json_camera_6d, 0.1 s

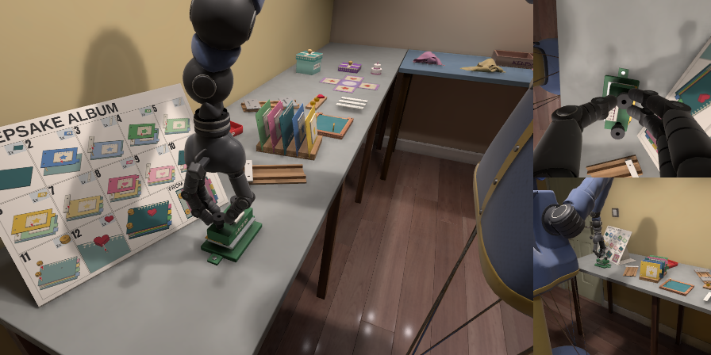R -91 70 662, -1 84 54, -95 -18 27, 16, tips 0 -19 176, 15 19 177, -15 19 177. Base. Camera 509, 1 -84 -54
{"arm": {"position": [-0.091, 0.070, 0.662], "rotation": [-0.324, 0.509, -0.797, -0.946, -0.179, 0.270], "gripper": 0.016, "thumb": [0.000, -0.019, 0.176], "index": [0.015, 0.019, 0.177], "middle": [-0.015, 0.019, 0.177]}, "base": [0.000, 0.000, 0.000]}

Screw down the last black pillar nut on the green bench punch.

{"arm": {"position": [-0.092, 0.071, 0.661], "rotation": [-0.551, 0.447, -0.705, -0.835, -0.299, 0.463], "gripper": 0.001, "thumb": [0.000, -0.010, 0.173], "index": [0.015, 0.012, 0.175], "middle": [-0.015, 0.012, 0.175]}, "base": [0.000, 0.000, 0.000]}
